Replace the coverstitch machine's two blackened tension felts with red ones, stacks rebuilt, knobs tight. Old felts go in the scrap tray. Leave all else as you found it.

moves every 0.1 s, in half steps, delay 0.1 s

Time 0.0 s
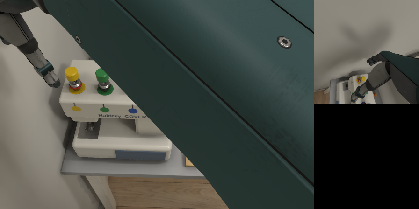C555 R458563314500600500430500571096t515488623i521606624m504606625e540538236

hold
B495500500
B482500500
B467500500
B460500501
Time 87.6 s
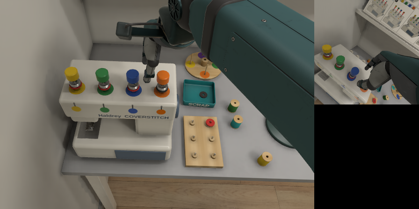C555 R502595340482598487491511599024t515519625i515574626m506544574e550540236

R539526502495498491500
R520528502
R509520501
R503512501
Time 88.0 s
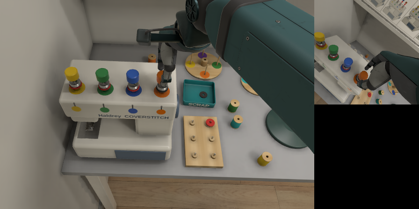C555 R507600340486598485491514599024t515519625i515574626m506544574e551540236

R501508502
hold
hold
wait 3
R506502511500502500500
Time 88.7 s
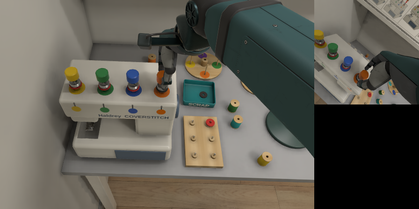C555 R507601340486598485491514599024t515519625i515574626m506544574e551540236

R510502524500504500500
R514502531500506500500
R517502532500506500500
R510500537t499506499
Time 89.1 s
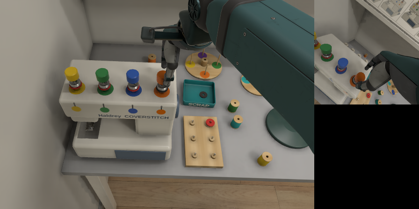C555 R509601345485598485494514599033t515510625i515574626m506544574e550541240

R496500541t500511499
R472500532500496500500t503514499
R457500516500494500500t508514499
R459502490500492500500t511509499
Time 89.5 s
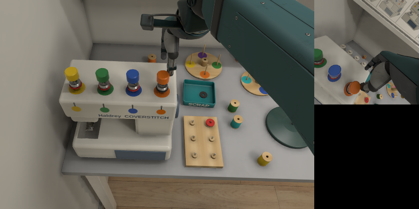C555 R506601351486598485492514599021t507523623i515574626m506544574e548543247

R471502467501494502500t513503500
R497500459t506499500
R518498465501502502500t503496501
R529500478500504500500t499493502
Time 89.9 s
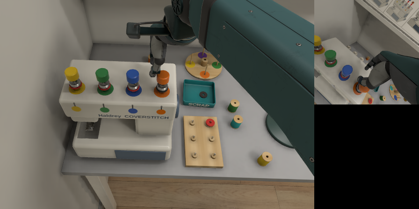C555 R503601345486598485490514599015t523529622i515574626m506544574e549541241

R537500490500506500500t495491502
R537500509500506500500t492491502
R529500524500506500500t490496501
R512500538t489503500
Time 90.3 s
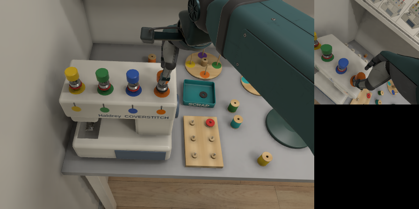C555 R510601345485598486494514599035t522509625i515574626m506544574e550541240

R494500542t489510499
R473500534500496500500t494516499
R456502520500494500500t501517499
R458502493500492500500t508514499
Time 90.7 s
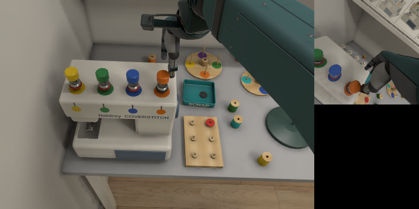C555 R506601351486598485492514599023t503521623i515574626m506544574e548543246

R471502467500494500500t511506500
R495500458t510499501
R515500462t507492502
R532502475500504500500t502486503
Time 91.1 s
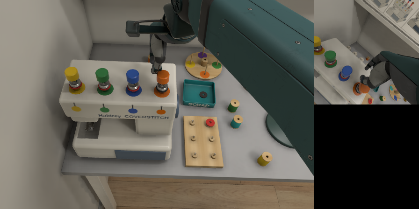C555 R503601345486598485489514598009t521534621i515574626m506544574e548542242

R541502489500506500500t496483503
R538502509500508500500t491483503
R529500524500506500500t487491501
R512500538500504500500t489500500
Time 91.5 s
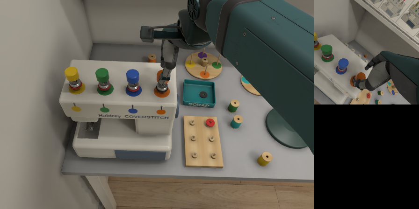C555 R510601345485598486494514599035t520508625i515574626m506544574e550541240

R496502541t491507499
R472502532500496500500t495512499
R457502518500492500500t501515499
R458502493500492500500t509515500
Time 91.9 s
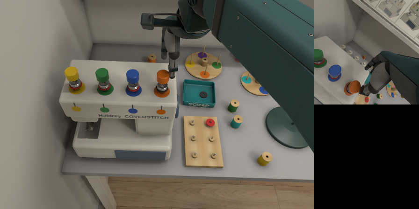C555 R506600351486598485492514599029t499514622i515574626m506544574e548543246

R469502470500494500500t514511501
R488504457t519503503
R514504460501502502500t514492504
R534504474501506502500t508486504
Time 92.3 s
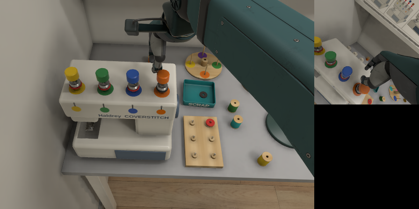C555 R503600345486598485489514598010t521534622i515574626m506544574e548542242

R540502487500506500500t501484503
R524502484t495484502
R508500479t494490501
R497498484500498500500t491496500
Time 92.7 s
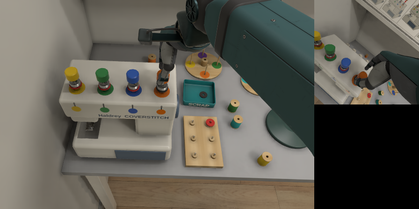C555 R508601341485598485492514599028t522516625i515574626m506544574e551540237

Rt493502500
R498498501t494504500
Rt497504500
hold
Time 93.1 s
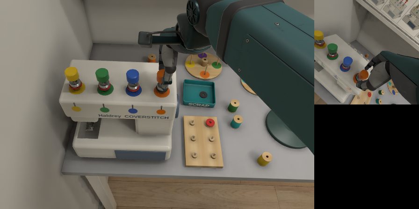C555 R507600340486598485491514599026t515518625i515574626m506544574e551540236

hold
hold
R524500517500506500500
R545500534500512500500
R527502533500508500500
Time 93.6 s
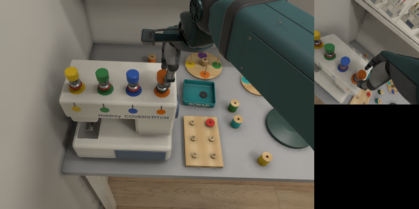C555 R511600343485598486495514599025t515519625i515574626m506544574e551540238

R493504523500500500500
R481502525
R483502533500498500500
R472502530500496500500t506505499
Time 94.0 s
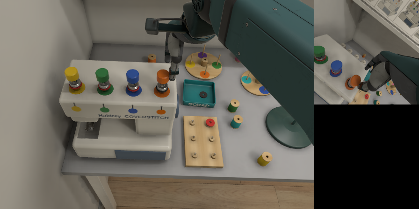C555 R510600349485598485495514599029t509515625i515574626m506544574e549542244

R457502516500494500500t508506499
R458500488500492500500t511504500
R472500465500494500500t511498501
R497500457t506496501
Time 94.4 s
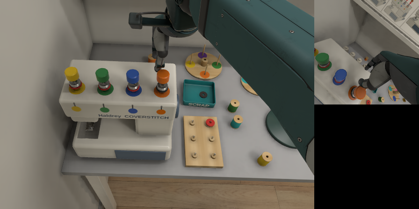C555 R502600348486598484489514598019t518525623i515574626m506544574e547543245

R517500463501502502500t502494501
R529500478501504502500t499494501
R534500487500506500500t495494501
R521498487500502500500t493495501
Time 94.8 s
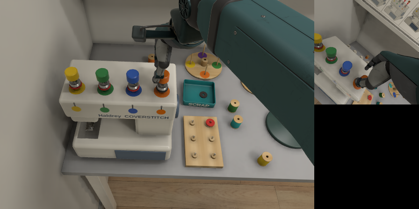C555 R506600343485598485492514599026t524517625i515574626m506544574e550541239

R504498480500498500500t492499500
R495498483t493501500
Rt497502500
Rt499502500
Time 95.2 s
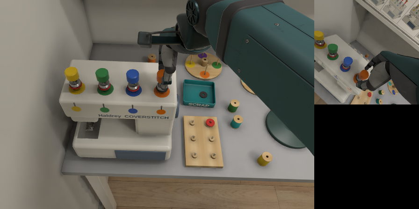C555 R507600340485598485491514599027t515517625i515574626m506544574e551540236

hold
hold
R504500513500502500500
R510502524
R516504531500504500500
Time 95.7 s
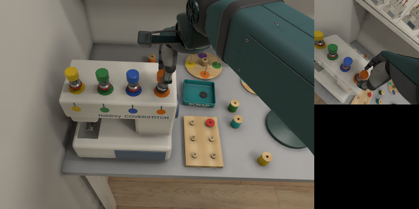C555 R508600342485598485492514599026t515518625i515574626m506544574e550540238

R518502530500506500500t500502500
R510500537t499507499
R494500542t500510499
R473500534500498500500t503513499
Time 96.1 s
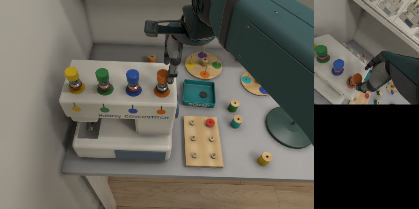C555 R510600348485598485494514599033t510511625i515574626m506544574e549542244

R457502516500494500500t508513499
R458502488500492500500t510508500
R475500468502494499500t505500500
R498502461t500496501
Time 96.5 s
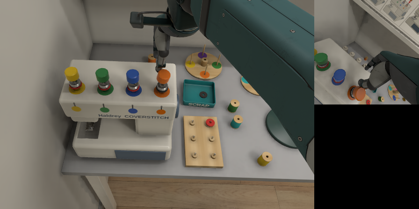C555 R503601349486598484490514598019t516525624i515574626m506544574e547543245

R514504466t499495501
R529506478500504500500t497495501
R537506490500506500500t495496500
R536504493500506500500t494500500
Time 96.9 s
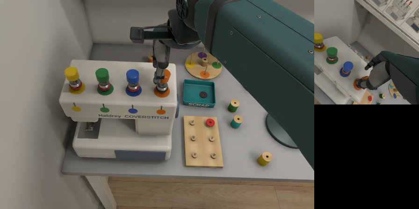C555 R506601343486598485491513599027t518517625i515574626m506544574e550541239

R526500490503504501500t496502499
R503492482512500505500t499502500
R484488482521496508500t501502500
R483490487521496508500
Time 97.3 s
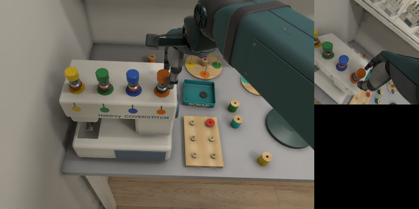C555 R509601341483598491492508599026t513518625i515574626m506544574e553539232

R492496494516498505500
Rt501500500
R500500500503500501500
R500500500
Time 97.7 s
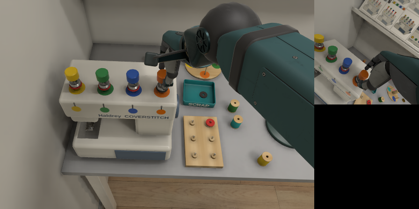C555 R507600340480598501491497600025t515519625i515574626m506544574e554538228

hold
Rt500506500i500494500
hold
Ri500494500
Rt500505500i500494500
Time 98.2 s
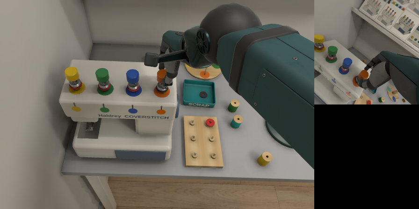C555 R507600340480598501491497600018t515524625i515569626m506544574e554538228

Rt500505500i500494500
Rt500505500i500494500
Rt500503499i500496499
Rt501506498i501493498m500500499
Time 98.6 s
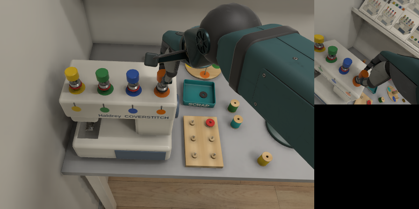C555 R507600340480598501491497600013t515527625i515566626m506544574e554538228

Rt501510497i502489496m501500497
Rt501511497
Rt501512497i501489497m500500497
Rm500500497
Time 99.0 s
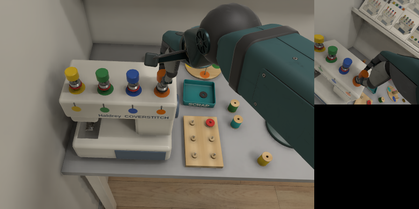C555 R507600340480598501491497600012t515527624i516564625m507544571e554538228

Rm500500497
Rm500500497
hold
R500498500m500500497
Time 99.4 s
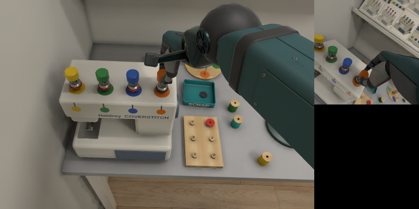C555 R507600340480598501491497600012t515528624i515565625m507544567e554538228

R500488500
R499478503
R494468513m500501497
R485464526500498500500
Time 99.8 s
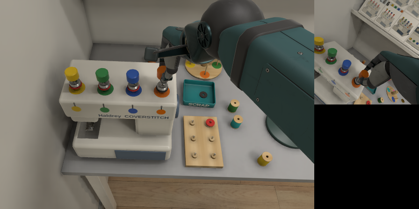C555 R507596341480598501491497600012t515528624i515565625m507544565e553539229

R475474546
R467494561500498500500
R468518558
R476538543
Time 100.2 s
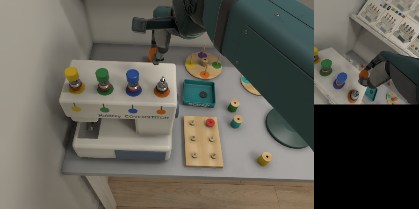C555 R501594352480598500489498599012t515528624i515565625m507545563e549541240

R486560521
R496574508
R500566500
R502546499
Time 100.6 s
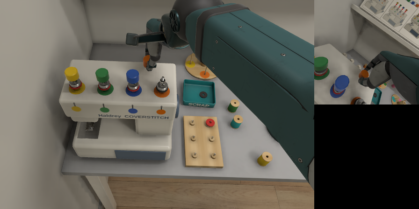C555 R499607354480598500489498599012t515528624i515565625m507545563e547543244

R500526500
R500512500t500508498i501491498
Rt500503499i500497499
Rt500499500i500501500
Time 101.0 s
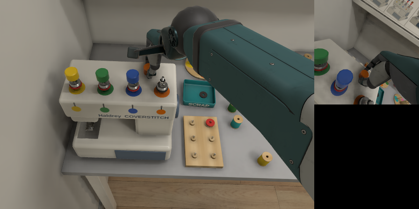C555 R499611354480598500489497599013t515527624i515565626m507545563e547543245

R500500500t500497500i500503500
Rt500495500i500505500
Rt500492500i500508500m500499505
Rt500496500i500506500m500499506
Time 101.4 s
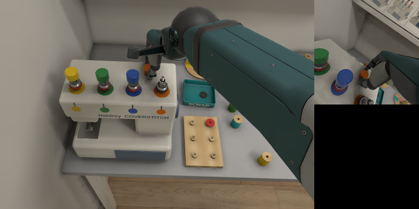C555 R499611354480598500489497599020t515522624i515570626m507544564e547543245

Rm500500507
Rm500500506
Rm500500505
hold
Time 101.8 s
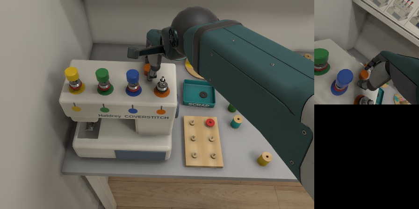C555 R499611354480598500489497599024t515520624i515574626m507544572e547543245

Rm500500502
hold
R500498500t500501500i500498500
R500486500
R500470500
R500450500
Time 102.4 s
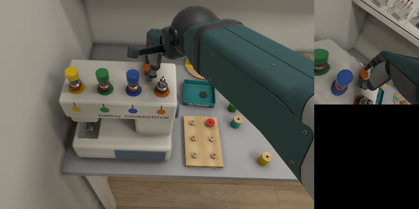C555 R499609354480598500489497599022t515521624i515572626m507544574e547543244

R501438497
R506440487
R514452472
R525472452
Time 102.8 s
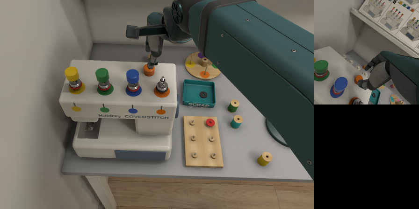C555 R500597353480598501489497599022t515521624i515572626m507544574e549541240

R533492439500502500500
R532516443
R525536459
R512548479
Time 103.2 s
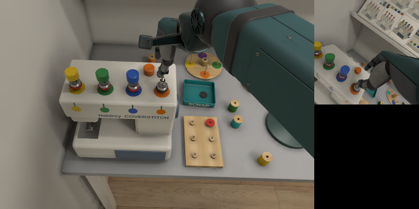C555 R506597341480598501490497599022t515521624i515572626m507544574e553539229

R504550492
R500540500
R500526500
R500512500
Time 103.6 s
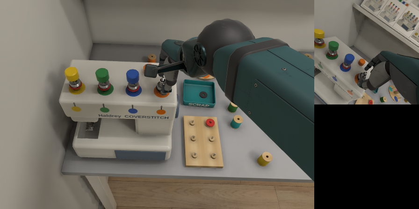C555 R507606340480598501490497599022t515521624i515572626m507544574e553539229

R500506500
hold
hold
Rt500505500i500494500
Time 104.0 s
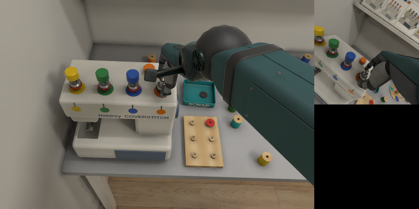C555 R507607340480598501490497599022t515521624i515572626m507544574e553539230

hold
Ri500494500
Rt500504500i500494500
Rt500504500i500494500
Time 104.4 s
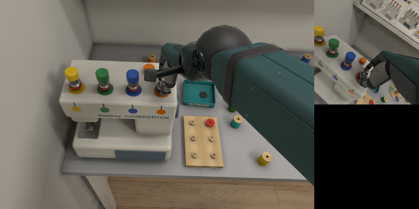C555 R507607340480598501490497599013t515526624i515565626m507544574e553539230

Rt500504500i501493500
Rt500502500i500496499
Rt500503499i501495498m500500498
Rm500500497
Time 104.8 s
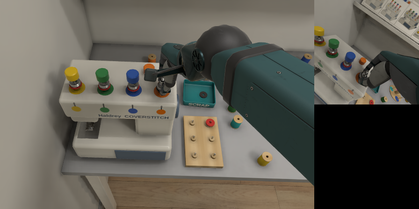C555 R507607340480598501490497599012t515527625i515563626m507544574e553539230

hold
Rm500500497
hold
hold
R502488499
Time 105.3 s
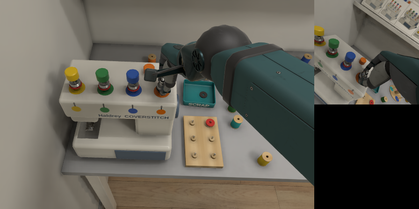C555 R507608340480598501490497600012t515527624i515563625m507544570e553539230

R502474499
R500454500
R496442499
R475442500500496500500
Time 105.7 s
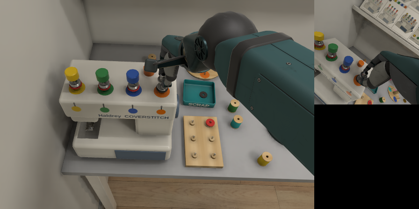C555 R507599340480598501490497599012t515527624i515563625m507544570e554538228

R450454501500490500500
R422476504500484500500
R402492502500482500500t501504499m500500499
R393500501500482500500
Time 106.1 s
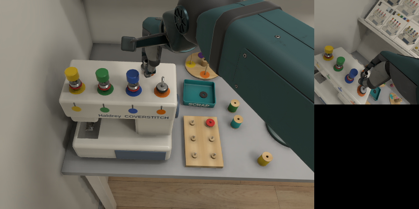C555 R493593341480598499481497598012t515527624i515563625m507544569e550539234

R397502499500482500500
R416510500500486500500
R441518498501492502500
R466520498501496502500
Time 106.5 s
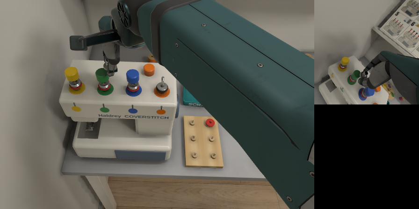C555 R476595341481598496471498596012t516527624i515563625m507544569e544542240

R485518499
R496512499
R497506499t500503500i500497500
R499502498t500501500i500499500
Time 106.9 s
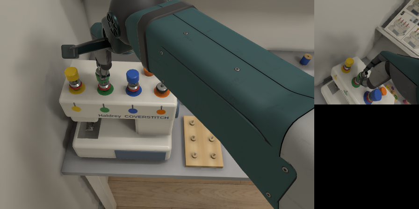C555 R474598341480598496470498595012t516527624i515563626m507544569e543542241

Rt500499500i500501500
R500500500t500497500i500503500
Rt500495500i500505500
Rt500494500i500510500m500500502
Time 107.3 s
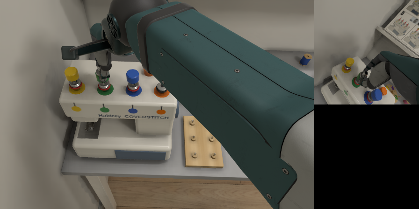C555 R474598341480598496470497595016t515524624i515566626m507544569e543542241

Rt500497500i500507500m500499503
Rm500499504
Rm499500504
hold
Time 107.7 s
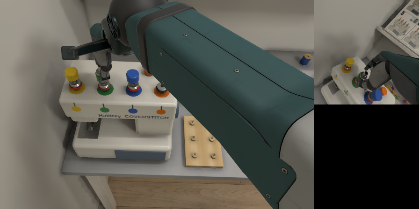C555 R474598341480598496470497595022t515521624i515573626m507543573e543542241

hold
hold
R500488500
R504478499
R521466500500504500500
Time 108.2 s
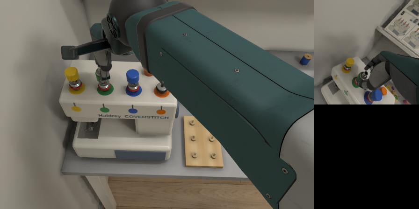C555 R474596341480598497470497595022t515521624i515573626m506543574e543542241

R544464499500508500500
R571474498500512500500
R592490498500516500500
R602498499500518500500
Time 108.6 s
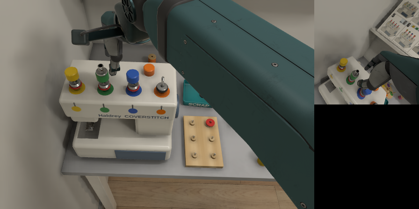C555 R484591340480598498476497597022t515521624i515573626m506543574e548540235

R602504499499518498500
R590518498499516498500
R571536500499512498500
R542560501499508498500
